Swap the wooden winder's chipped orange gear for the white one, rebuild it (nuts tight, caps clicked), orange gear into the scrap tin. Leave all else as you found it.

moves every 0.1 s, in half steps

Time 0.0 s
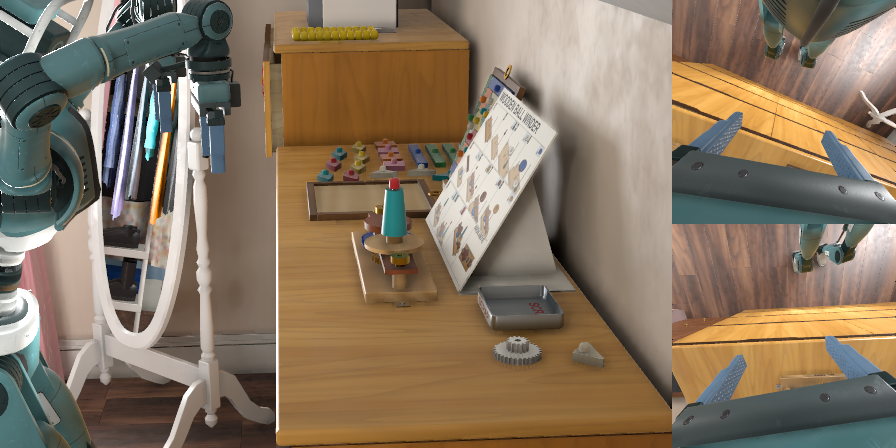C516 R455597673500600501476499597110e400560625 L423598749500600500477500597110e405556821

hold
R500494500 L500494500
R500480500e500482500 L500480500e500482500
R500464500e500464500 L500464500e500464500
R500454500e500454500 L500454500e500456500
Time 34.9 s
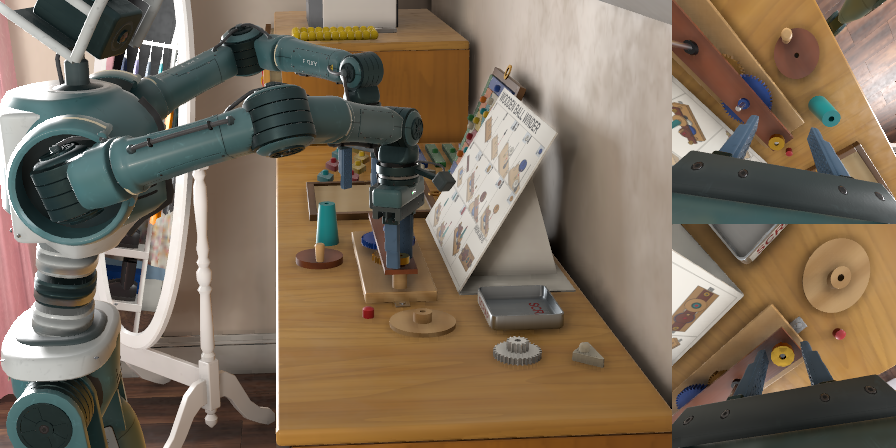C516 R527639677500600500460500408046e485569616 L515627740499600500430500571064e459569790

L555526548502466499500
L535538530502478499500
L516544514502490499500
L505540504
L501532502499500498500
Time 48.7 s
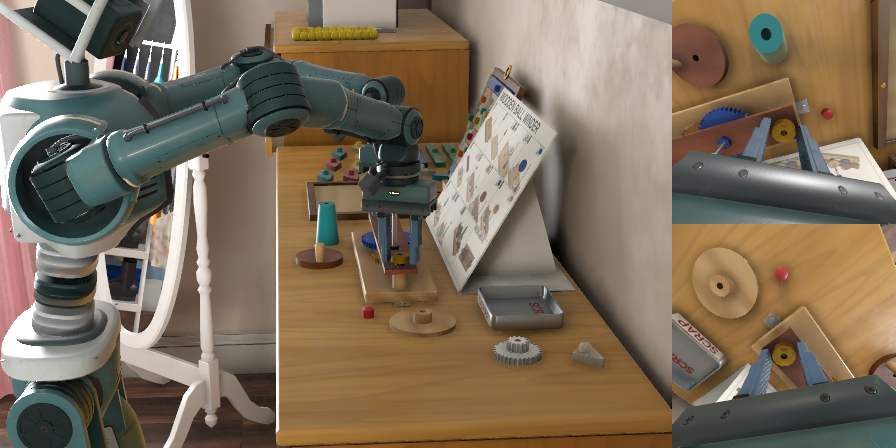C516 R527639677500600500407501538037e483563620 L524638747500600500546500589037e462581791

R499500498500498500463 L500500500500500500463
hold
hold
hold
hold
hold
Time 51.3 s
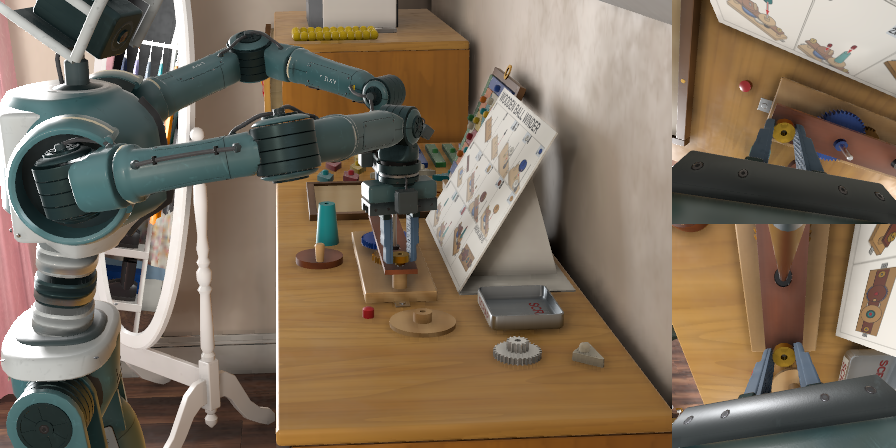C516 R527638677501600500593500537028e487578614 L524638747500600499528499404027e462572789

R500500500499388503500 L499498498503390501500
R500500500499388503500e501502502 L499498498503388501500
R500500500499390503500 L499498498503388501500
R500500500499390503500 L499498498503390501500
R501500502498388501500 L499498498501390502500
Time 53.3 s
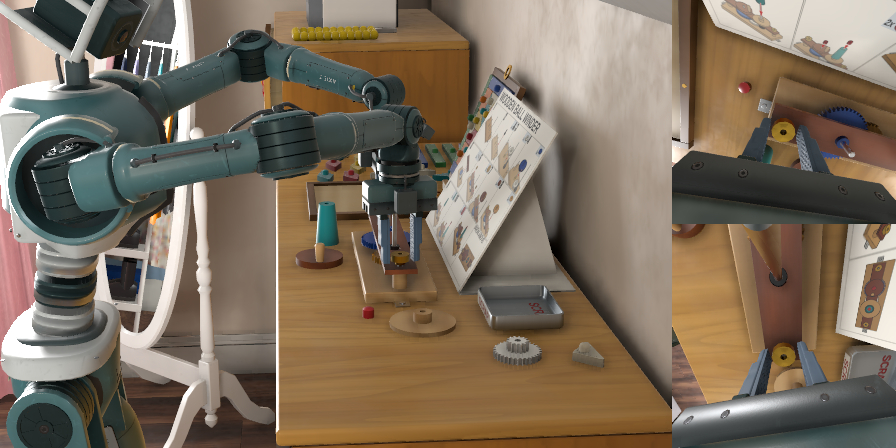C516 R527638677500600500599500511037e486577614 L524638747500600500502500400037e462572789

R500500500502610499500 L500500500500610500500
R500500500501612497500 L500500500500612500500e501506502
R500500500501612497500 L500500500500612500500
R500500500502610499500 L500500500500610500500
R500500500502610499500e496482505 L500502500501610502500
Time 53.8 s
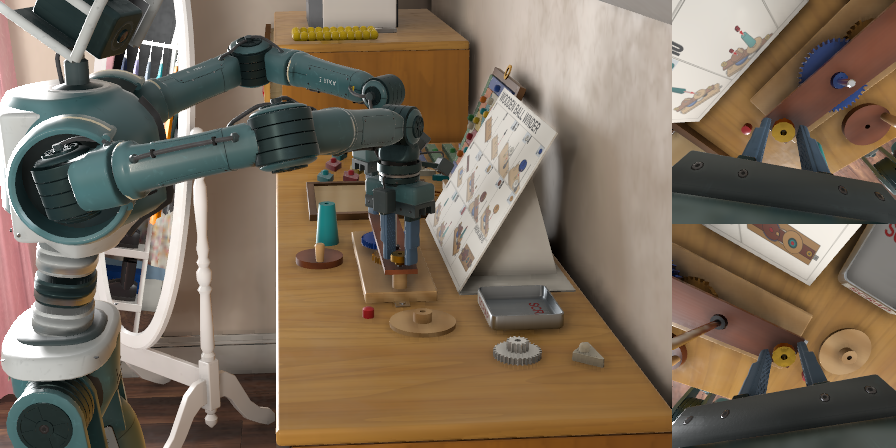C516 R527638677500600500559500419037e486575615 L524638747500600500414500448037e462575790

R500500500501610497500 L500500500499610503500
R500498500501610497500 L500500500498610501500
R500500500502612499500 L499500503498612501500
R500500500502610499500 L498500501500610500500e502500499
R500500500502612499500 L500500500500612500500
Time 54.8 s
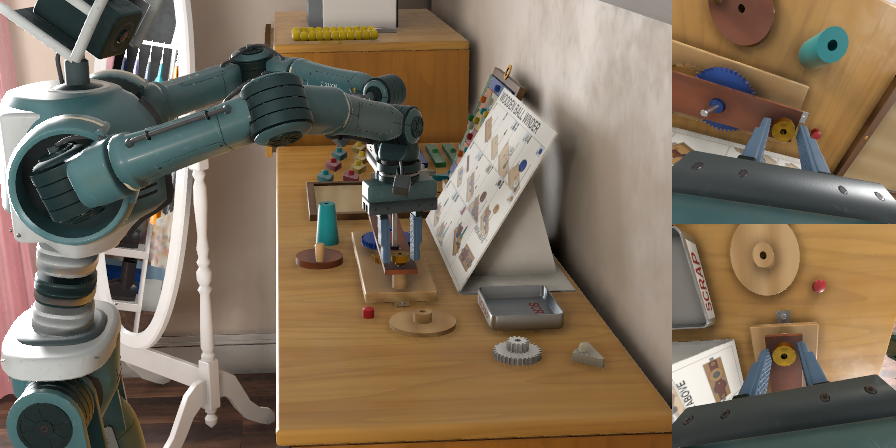C516 R527638677500600500401500488037e484565618 L524638747500600500497500600037e462580791

R500500500502604499500 L499500498500604500500
R502498499500564500500 L500500500500566500500
R500500500500524500500
hold
R500500500500500500462 L500500500500500500463
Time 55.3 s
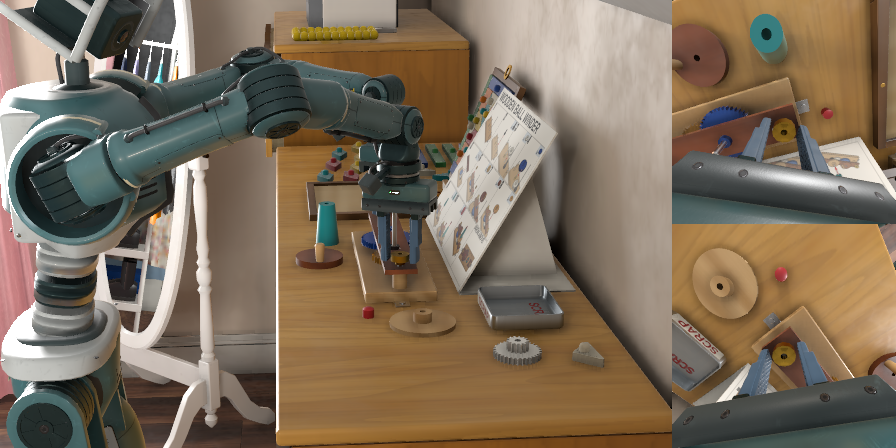C516 R527638677500600500407500538037e483563619 L524638747500600500546500589037e462581791

hold
hold
hold
hold
hold
R502500499500452500500 L500500500500452500500e499490498
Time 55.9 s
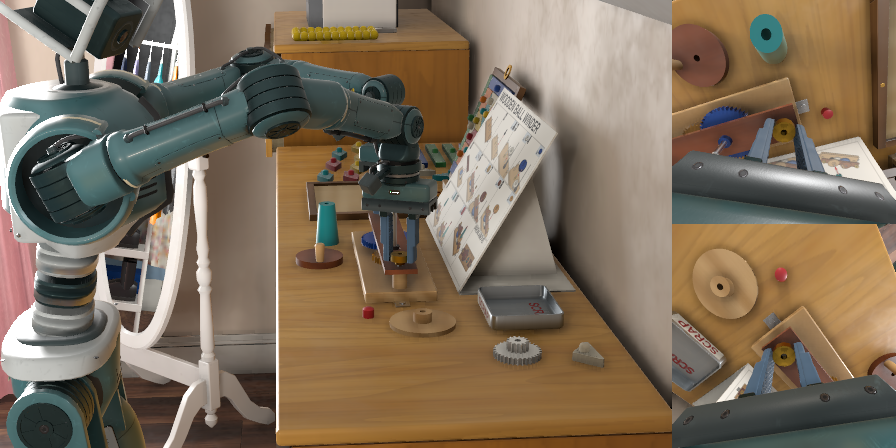C516 R527638677500600500406500534029e483563619 L524638747500600500542500591029e462581791

R502500499498406501500 L500500500500406500500
R500500500498390501500 L500500500500390500500
R500500500498390501500 L500500500500390500500
R500500500499388503500 L500500500502388499500e499490498
R500500500498388504500 L500500500502388499500
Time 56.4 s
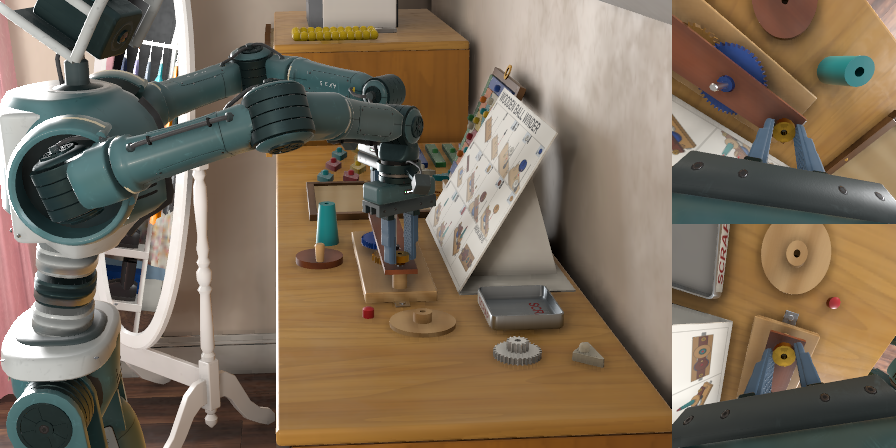C516 R527638677500600500423500436029e484568617 L524638747500600500444500583029e462579791

R500500500498390501500 L500500500502390499500
R500502500498388501500 L500500500502388499500e499490498
R500502500497388502500 L500500500502388499500
R500502500497390502500 L500500500500390500500
R500502500498388504500 L500500500500390500500e498486497
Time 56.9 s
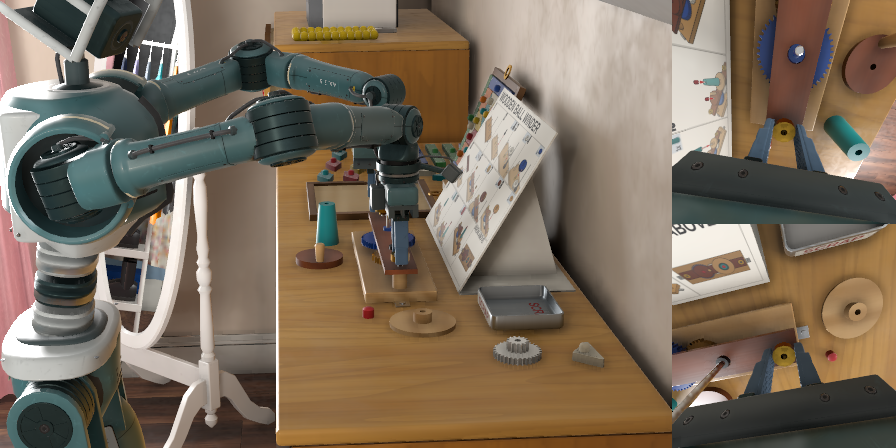C516 R527638677501600500516500401029e486572615 L524638747500600500400500493029e462577790

R500502500498390504500 L500500500502390499500
R500502500498388501500e503508501 L500500500502388499500
R500502500498388501500 L500500500500388500500
R500502500498390501500 L500500500502390499500
R500502500498390501500 L500500500502390499500
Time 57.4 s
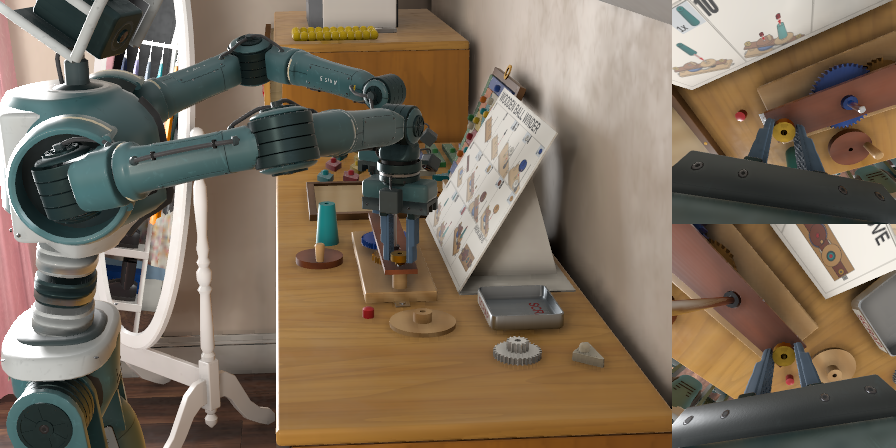C516 R527638677500600501594500465029e486576614 L524638747499600500456500410029e462574789

R500502500498388501500 L500500500501388497500e498486497
R500502500498388501500 L500500500502388499500
R500502500498388501500 L500500500502388499500
R500502500498390501500 L499500498502390499500
R500502500498390501500 L499500498502390499500e500482493
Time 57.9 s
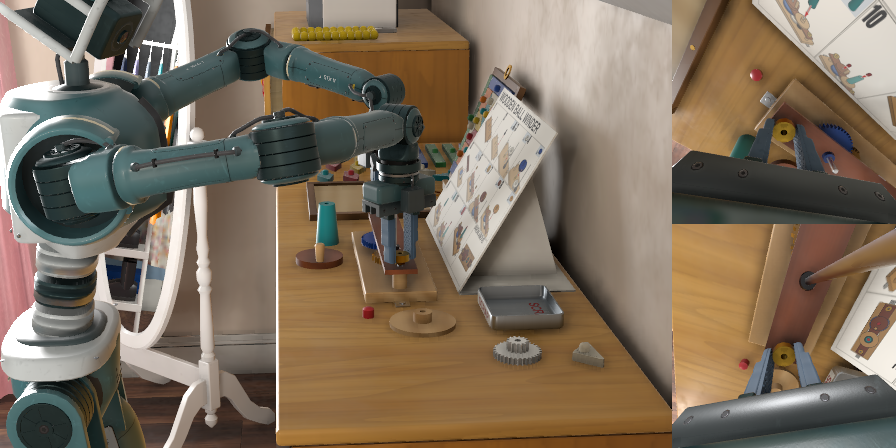C516 R527638677501600500578499563028e487579613 L524638747500600500556500417028e462571788

R500502500497390502500 L499500498500390500500
R500502500498388504500 L499500498500388500500
R500502500498388504500 L499500498501388502500
R500502500499388503500 L499500498500388500500e500480488
R501502502498388501500e500498504 L501500497500390500500
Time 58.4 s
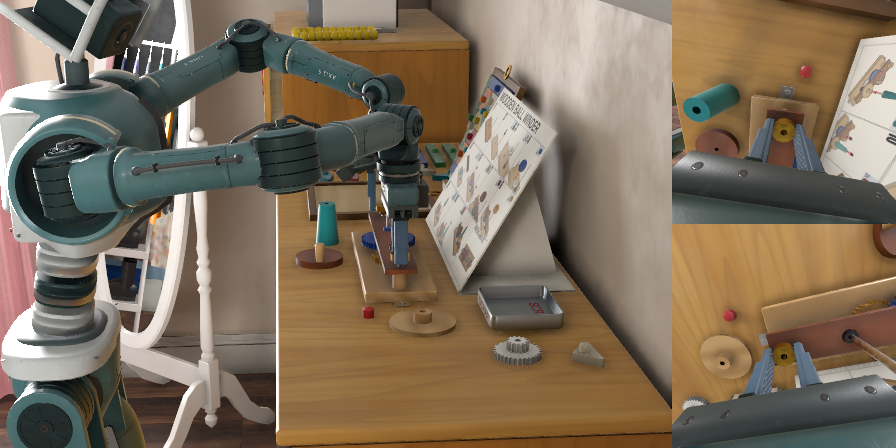C516 R527638677500600501484499599028e487581613 L524638747500600500600500507028e461567787

R501502502497388502500 L501500497500390500500
R501502502497404502510 L501500497500404500510
R501502502498480501508 L501500497500482500509
R501500502499564498500 L499500498500564500500
R500498500501604497500 L499500503500604500500
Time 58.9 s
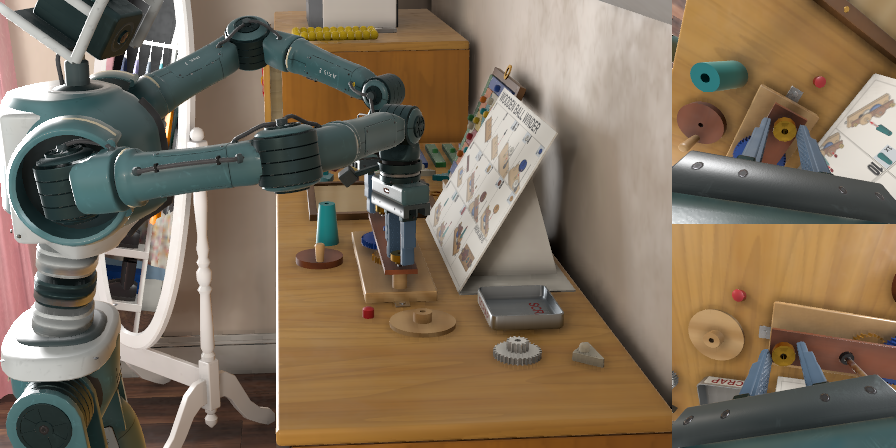C516 R527638677500600500468500595036e487581614 L524638747500600500597500523037e461565786

R498500501501612497500 L501500502498612501500
R499500498502612499500 L500500500499612503500
R500500500502610499500 L500500500500610500500
R502500499501612497500e498486501 L500500500500610500500e500508504
R500498500501610497500 L500500500500610500500
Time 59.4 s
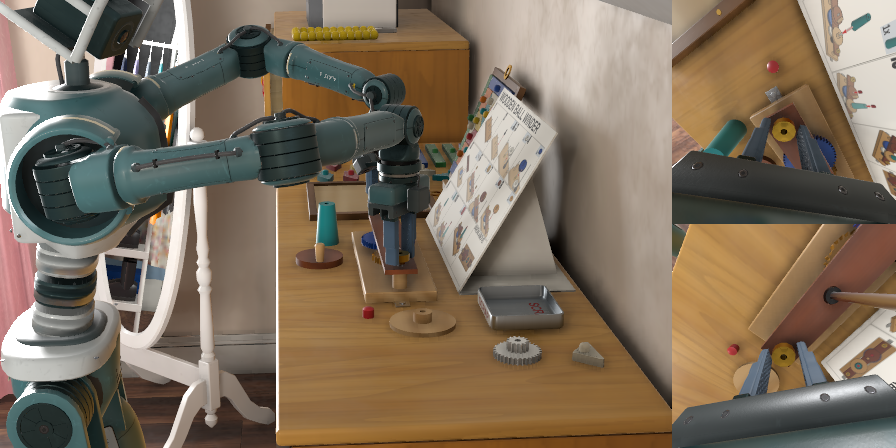C516 R527638677500600500566500575036e487579614 L524638747500600500568500427037e462570788

R500498500502612499500 L500500500500612500500
R500502500502610499500 L500502500500610500500
R500500500501612497500 L501502502498610501500
R500500500501610497500e497484502 L500500500498610501500
R500500500502610499500 L500500500500610500500
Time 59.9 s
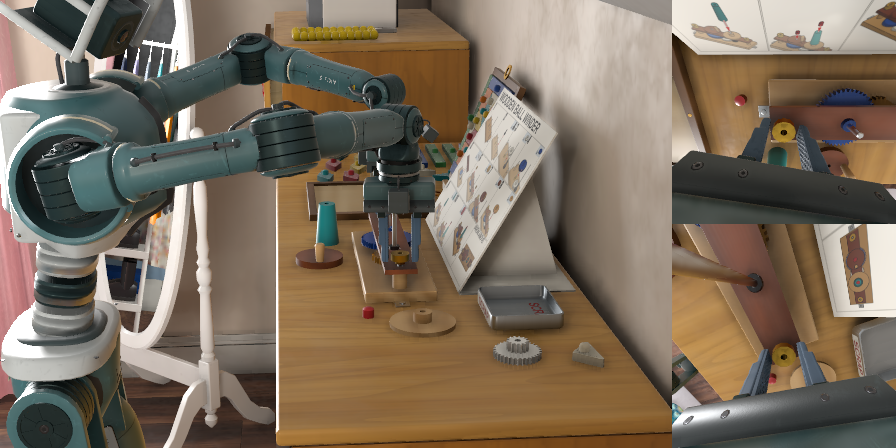C516 R527638677500600500598500480036e486576614 L524638747500600500471500404037e462573789

R500500500502612499500 L500500500500612500500e499506503
R500500500501610497500 L500500500500612500500
R500500500501610497500 L500500500500610500500
R500500500502610499500 L498500501499610503500
R500500500502610499500 L501500502499610503500e500504500
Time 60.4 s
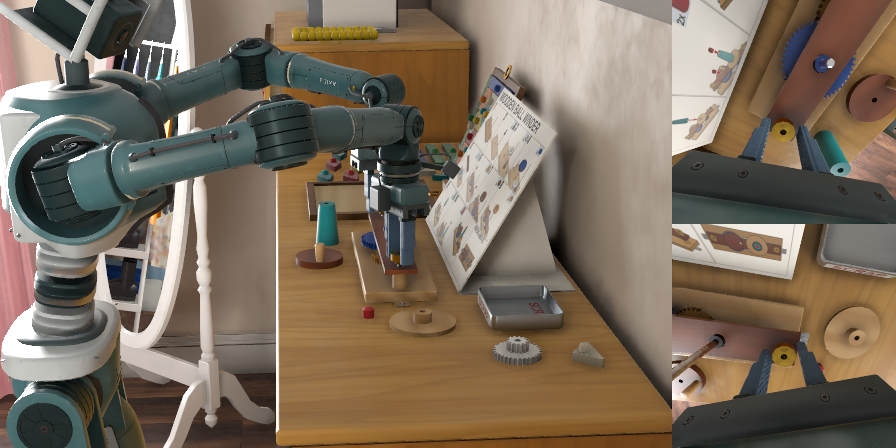C516 R527638677500600500532500405036e486574615 L524638747500600500403500477037e462576790

R500498500501610497500e496482505 L501500502500610500500
R500498500501610497500 L500500500500610500500
R500500500502612499500 L500500500498610501500
R500502500502612499500 L500500500498610501500
R502500499502610499500e495480508 L500500500500612500500
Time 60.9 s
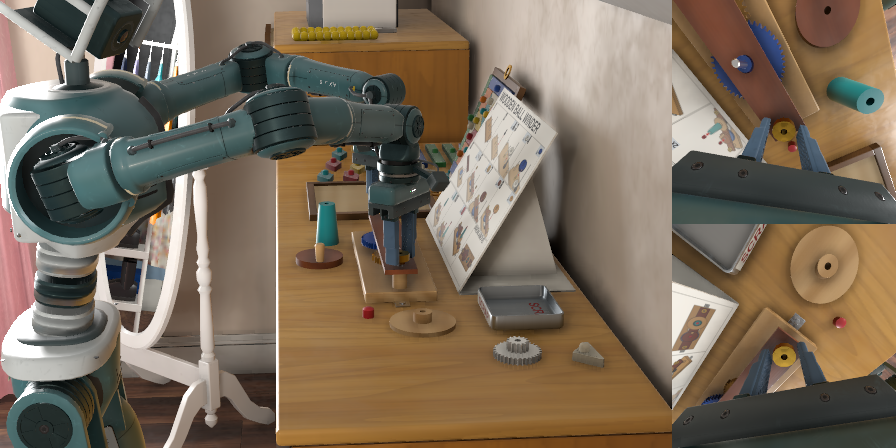C516 R527638677500600500434500425036e485570616 L524638747500600500431500573037e462578791

R500498500502610499500 L499502498500612500500
R500498500501612497500 L500500500501612502500
R500500500501612497500 L500500500501610502500
R500500500502612499500 L500500500498612501500
R500500500502602499500 L500500500498604501500e500500500
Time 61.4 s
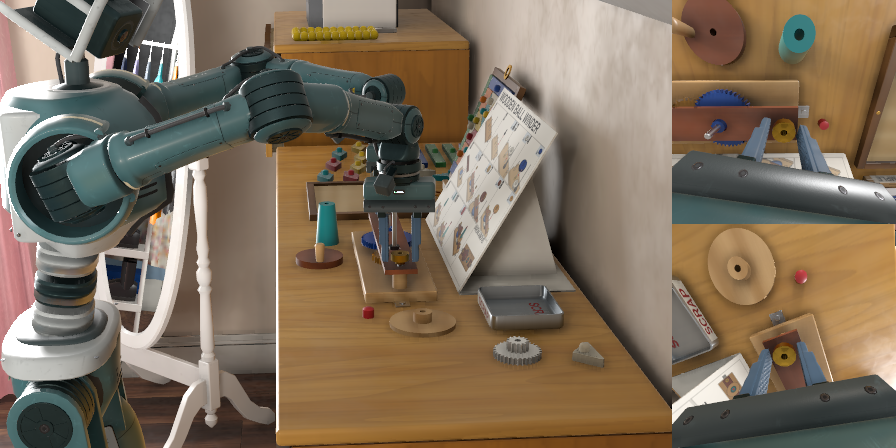C516 R527638677500600500402500520036e484565618 L524638747500600500529500596037e462581791

R500500500500564500500 L500500500500564500500
R499500498500522500500 L500500500500522500500
hold
R500500500500500500463 L500500500500500500463
hold
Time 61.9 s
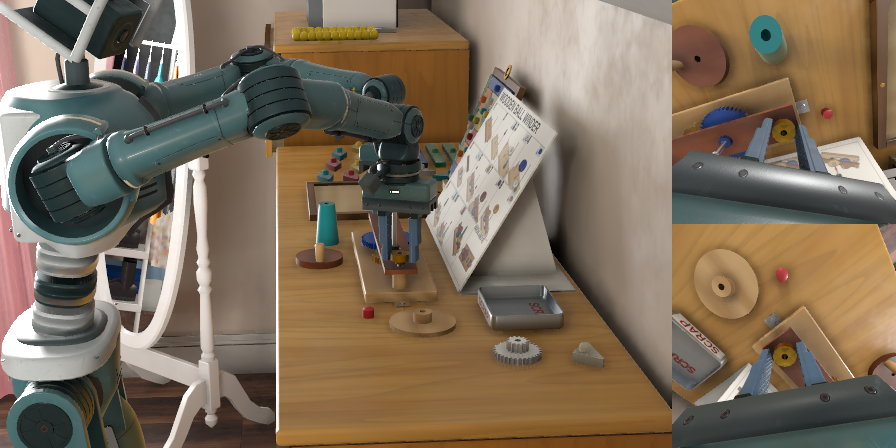C516 R527638677500600500407500538031e483564619 L524638747500600500546500589030e462580791

hold
hold
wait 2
R502500499500452500500 L500500500500452500500
R500500500498406501500 L500498500502406499500
R500500500498390501500 L500498500502390499500
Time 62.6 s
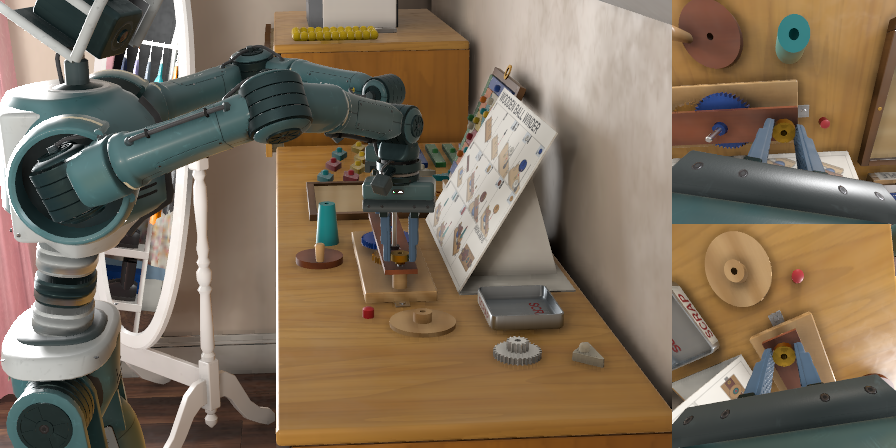C516 R527638677500600500400500504029e484565618 L524638747500600500513500599029e462580791

R500500500499390503500 L500498500502390499500e499490498
R500500500499390503500 L500498500502390499500
R500500500497390502500 L501498502502388499500
R500500500497388502500 L501498502502388499500e499490498
R500500500498388504500 L501498502502390499500
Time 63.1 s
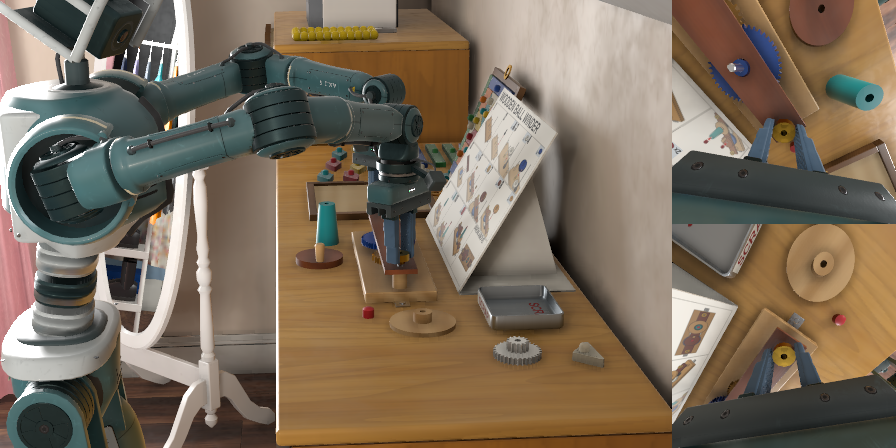C516 R527638677501600500446501416029e485570616 L524638747500600499421500561029e462578791

R500500500498390504500 L501498502502390499500
R500500500497388502500e502508499 L501498502502388499500e500486496
R500500500498388501500 L500498500502388499500
R500500500498390501500 L500498500502388499500
R500500500497388502500 L500498500502388499500
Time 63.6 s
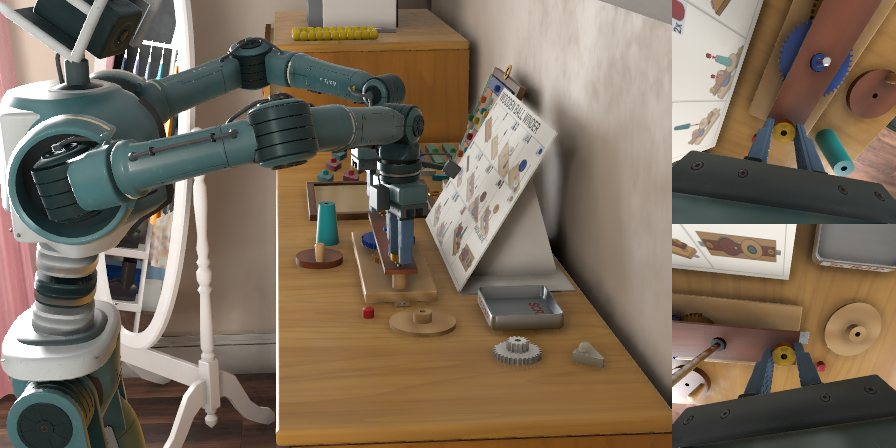C516 R527638677500600501546501411029e486574614 L524638747500600499407500462029e462576790

R500500500497388502500 L498498501502388499500e500486496
R500500500498388501500 L498498501502388499500
R500500500498388501500 L498498501502390499500
R500500500498388501500 L500498500502388499500
R500500500498390501500 L500498500503390501500e500484493
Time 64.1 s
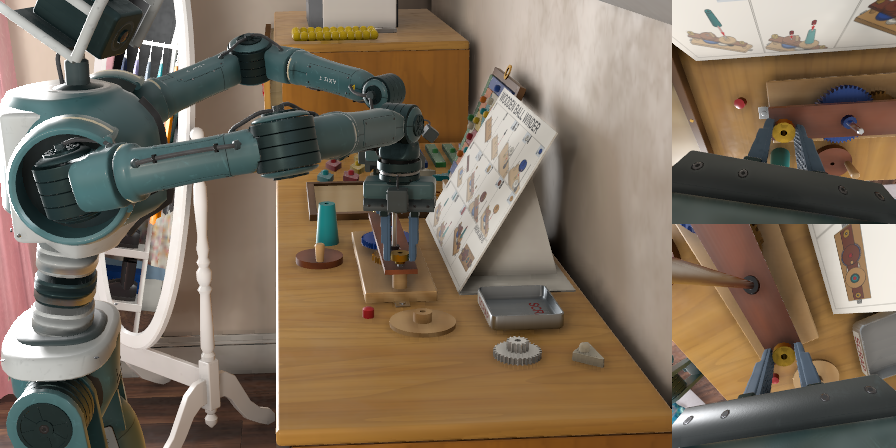C516 R527638677500600500600500496029e486577614 L524638747500600499486499401029e462573789

R500500500498388501500 L499498498503388501500
R500500500499390503500 L499498498502390499500
R500500500499390503500 L499500498500390500500e497486495
R500500500499390503500e501502502 L499500498500390500500
R500500500498388504500 L499500498500390500500
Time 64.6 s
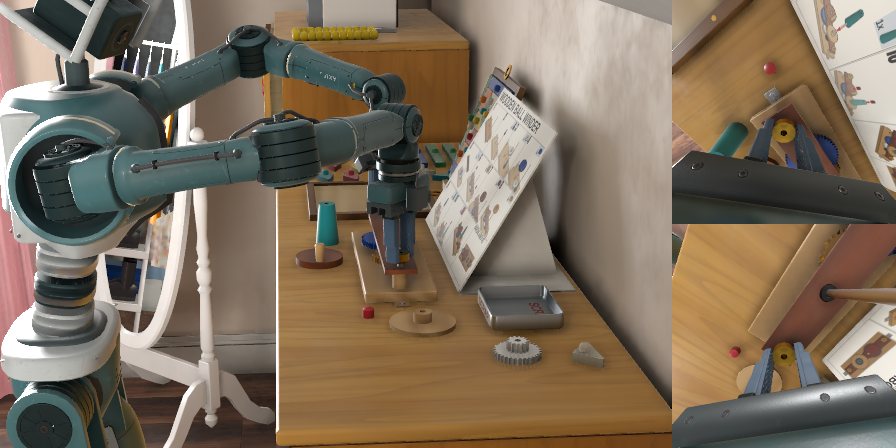C516 R527637677500600500554500584029e487579613 L524637747500600500579500439029e462569787

R498500501498388501500 L499500498500390500500
R500502500498388501500 L499500498500388500500
R500502500498388501500 L501498497500388500500e499482491
R498500501499390503500 L501498497500390500500
R500500500499396503500 L501498497499396498500
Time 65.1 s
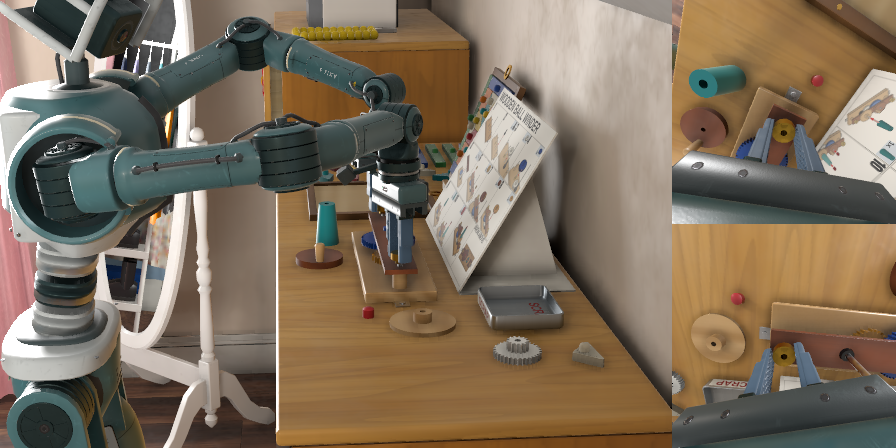C516 R527637677500600500454500589029e487581613 L524637747499600500593500538029e462565786

R501498502498436501500 L501494497499436498500
R501494502500476500500 L501492497500476500500
hold
hold
hold
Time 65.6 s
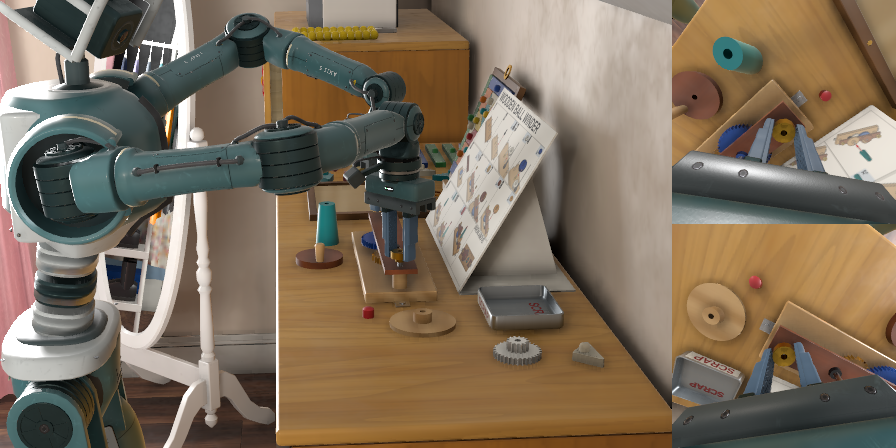C516 R527637677500600500430500572029e487582613 L524637747499600501578500563029e461564785

R500480500 L501482497
R498464497 L498468501
R489466483500506500500 L494472513499506498500
R478480464500512500500 L485490533500514500500
R465496439500518500500 L475512555500528500500
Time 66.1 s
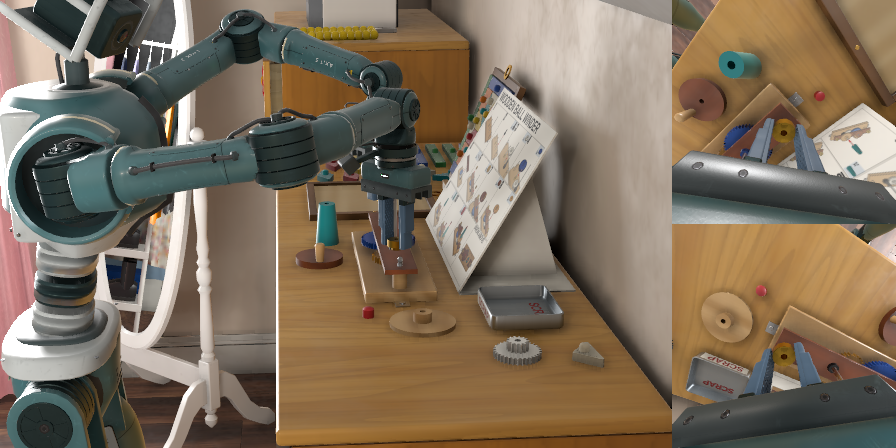C516 R525631673500600500433500575029e486579609 L522632750500600500581500559029e458563788

R455512420500526500500 L468532569500540500500
R449528409501532502500 L465552573500546500500e461544559
R447538410501534502500 L470566566501548502500e468552550
R451552417501532502500e454516418 L480568543501536502500e482554535
R458562425498530501500 L489560521500520500500e494540518
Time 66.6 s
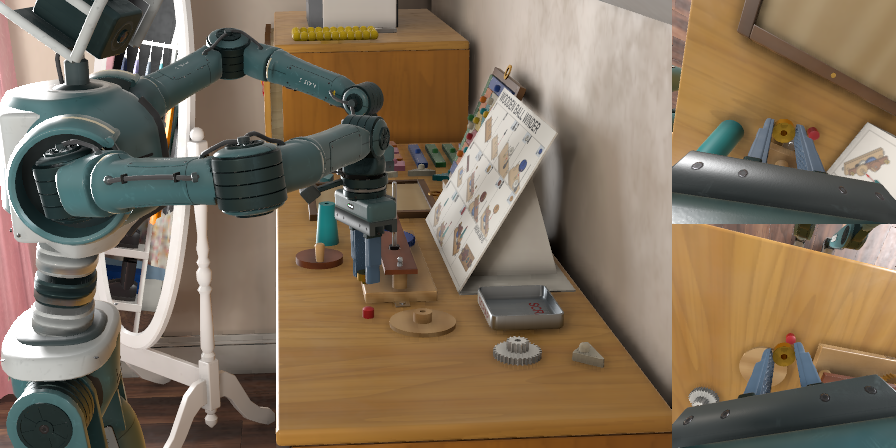C516 R512639650501600500457500590029e475582584 L514646767500600500597500524029e450574801

R469562446498522501500 L497542507500508500500e501524506
R483558473500512500500 L500526500
R494544490
R498528497500502500500
R500514500 L498504501
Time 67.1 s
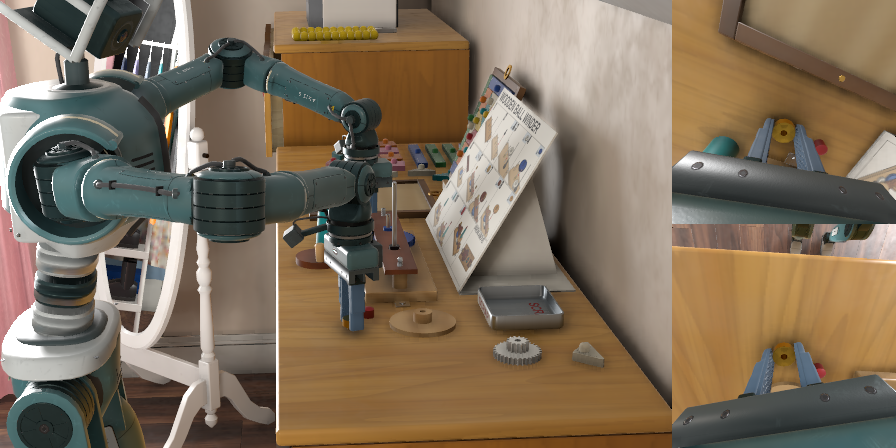C516 R508652642500600500467500595029e471587577 L514652767500600500598500520029e450577802

hold
hold
R501500502 L500500500
R501498502498500501517 L500498500501500502517
hold
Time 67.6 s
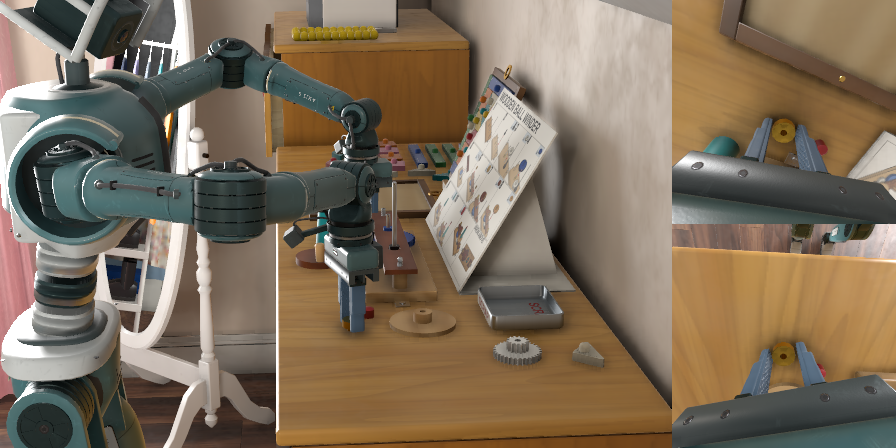C516 R508652642500600499468501595039e471587578 L514652767500600500598500520038e450577802

R500496500
L500498500
hold
hold
hold
L500482500
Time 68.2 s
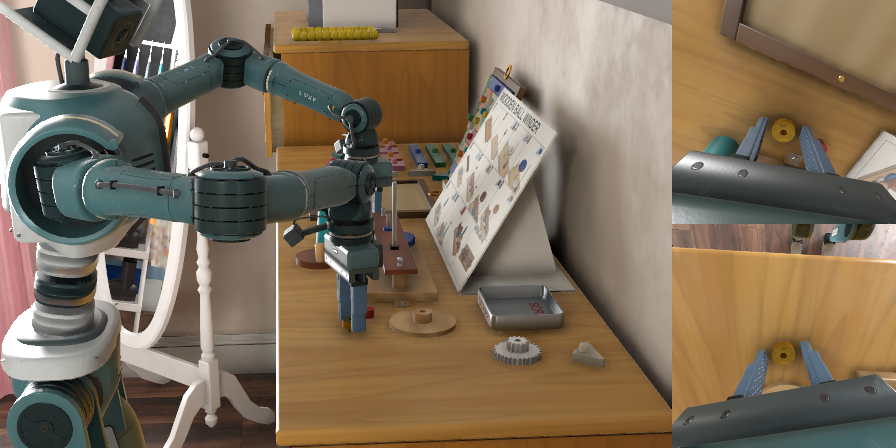C516 R508652642500600499468501595046e471587578 L514652767499600500598501521046e450577802

L502460499
L502438492499502498500
L503424482500504500528
L508422460500506500500
L515430437500506500500
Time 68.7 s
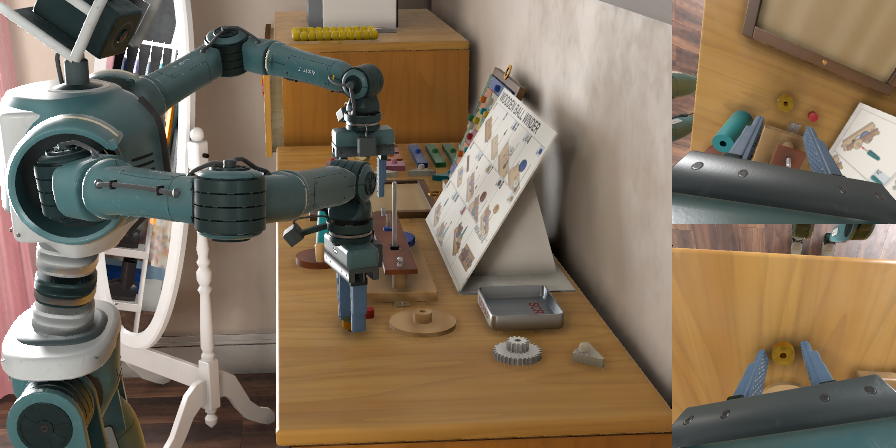C516 R508652642500600499468501595046e471587578 L515634761500600500599500517060e450571800

R502502499 L518448416500506500500
L521466405500508500500e544470442
L522484399500508500500
L521494398500508500500
L520508399498508501500
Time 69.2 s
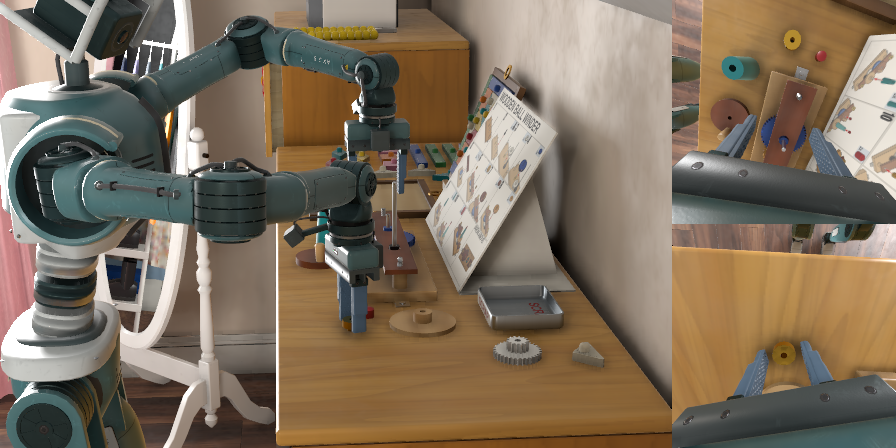C516 R508652642500600499468501595046e471587578 L521627735500600500600500510074e462565784

L521516400500508500500
L519524406499508498500
L517530417499506498500
L512538443
L507538470
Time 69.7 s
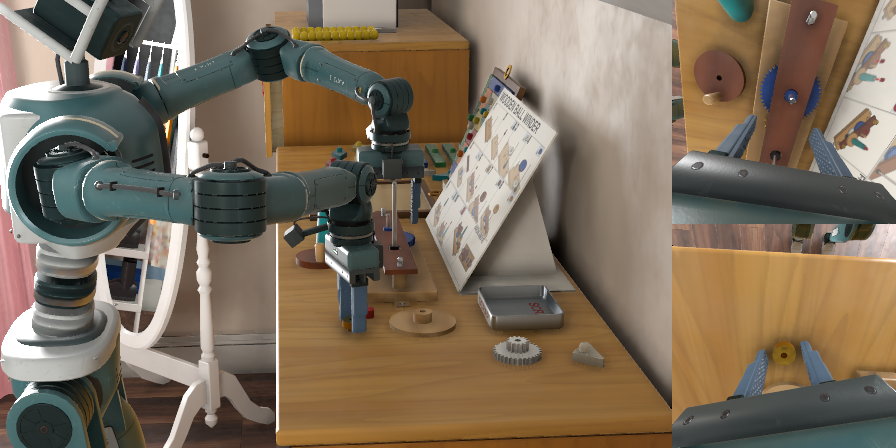C516 R508652642500600499468501595046e471587578 L525635714500600501600500505074e473568768

L503536489
L501532497
L500518500
hold
L498500501
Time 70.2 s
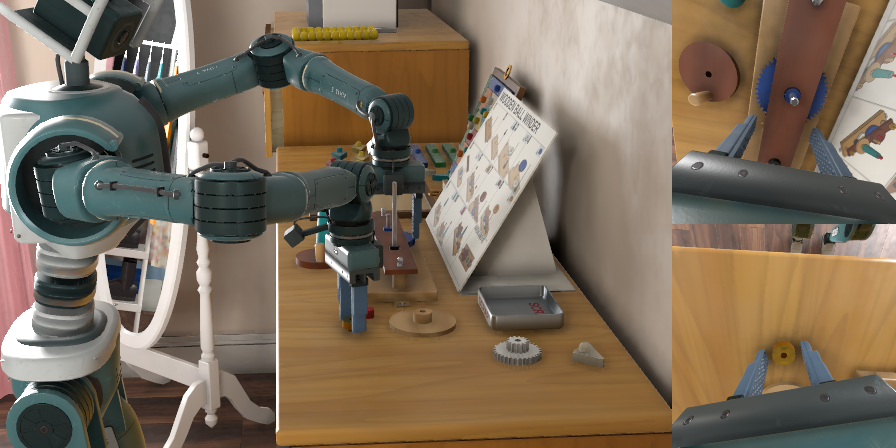C516 R508652642500600499468501595046e471587578 L525641713500600500600500505074e474571766

hold
hold
L501506502
L499512503500502500460
L499510503500502500460
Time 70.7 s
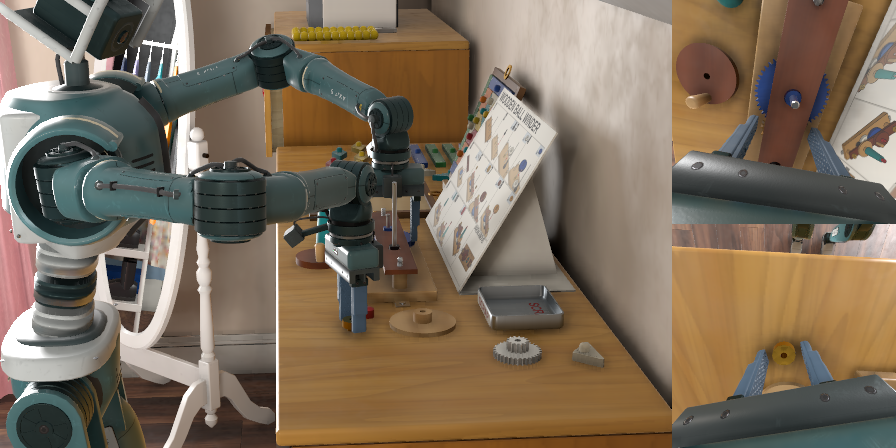C516 R508652642500600499468501595046e471587578 L525642713500600500600500504065e474572767

L500504500500500500460
L500500500500498500460
L500500500500500500460
L500500500500500500490
L500500500500500500490
L500500500500500500490
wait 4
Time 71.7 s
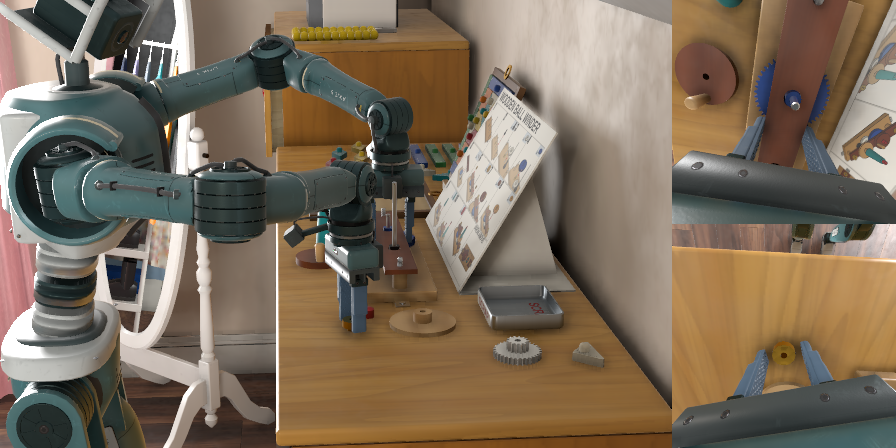C516 R508652642500600499468501595046e471587578 L525642713500600500600500505051e474572767

R500482500 L500480500
R499466503502500499500 L500456500
R499458510 L500428500
R502456522502500496500 L500408500
R506456548504500491500 L500396500
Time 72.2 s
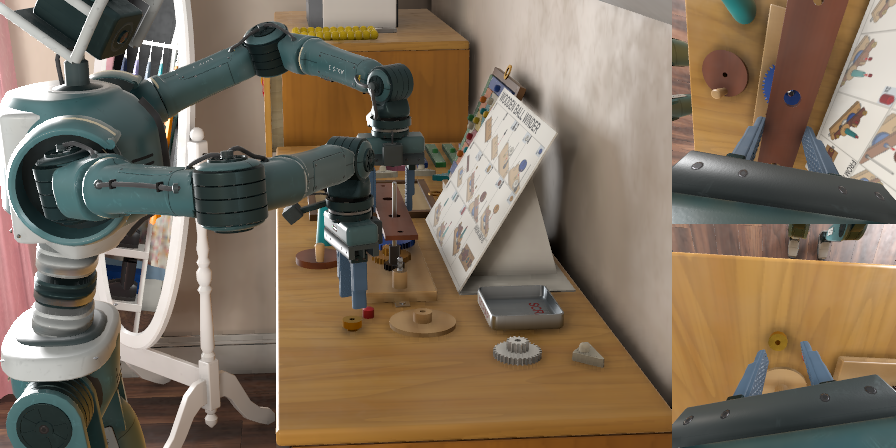C516 R508643645502600501468500595046e472584578 L525628713501600500600499505051e472566767

R506462571505500485500 L500396500
R508466589506500482500e530472549 L498410501
R509472595506500480492 L499428506498500501500
R510478597507500477500 L498450527
R510480597510500475500 L498464553
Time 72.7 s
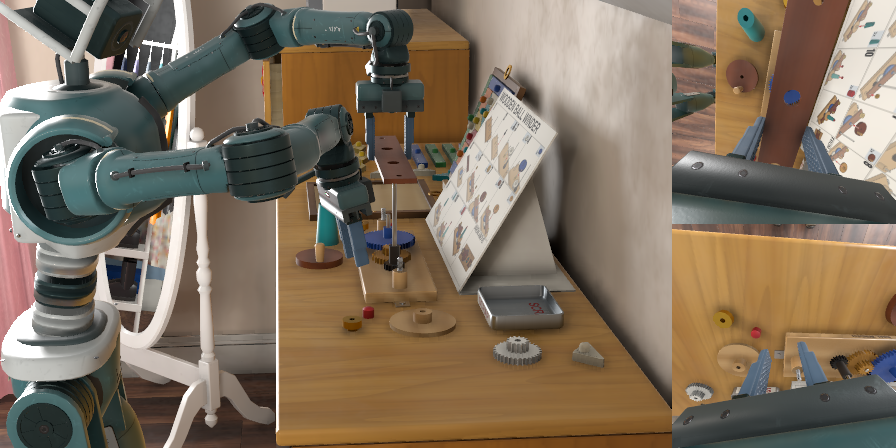C516 R510634670521598507468500595038e480578592 L525605717500600500600500505051e469558766

R512482599509500473500 L496476580e473488547
R513484600509500473500 L494484600
R514486599509500473500 L493492607
R516488598509500473500 L493498607
R516490598509500473500 L493502610
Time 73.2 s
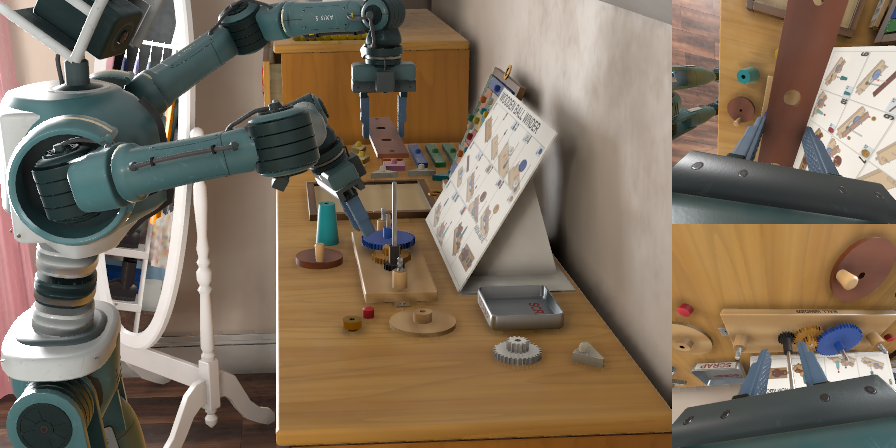C516 R513631695542590514468500595038e486576613 L523602742500600499600500505051e460558782

R516494598509500476500 L492504608
R518498597508500479500 L492506608
R521502595506500480500 L492508608
R523510582506500482500 L495508609
R524518565504500488500 L493510607501498502500
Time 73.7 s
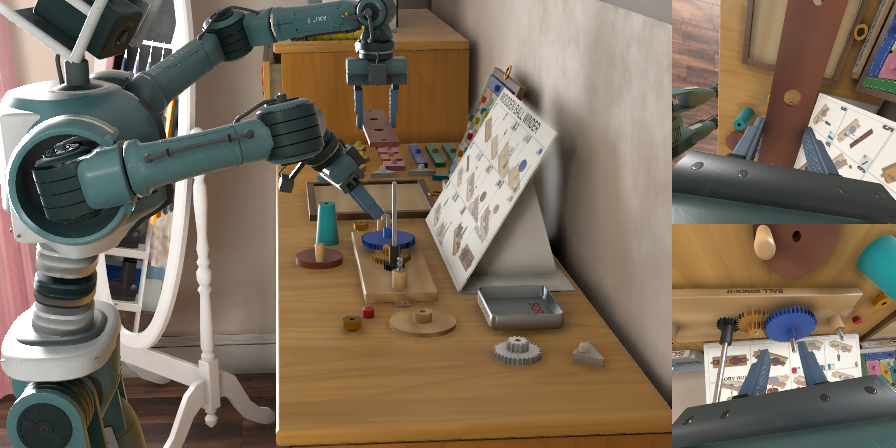C516 R519631722559578519469500595038e487577636 L521604775500600499600500504051e451563795

R529528539503500493500 L494510600
R532536518 L495510590e481508519
R529534508501500497500 L494506570
R520524506 L496504547
R509512504 L499502524
